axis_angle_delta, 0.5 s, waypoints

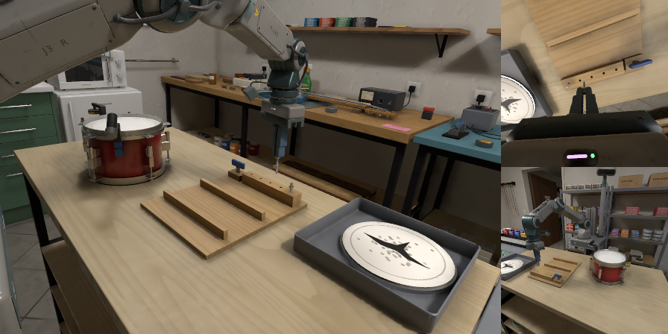R 720 15 136, 0 -1 -100, 13 99 -1, 5. Base. Camera 198 -491 381, 60 70 -37, 77 -63 6

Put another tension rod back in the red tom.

position: -5.7 17.5 6.1; gripper: 0.0
base: 0.0 0.0 0.0
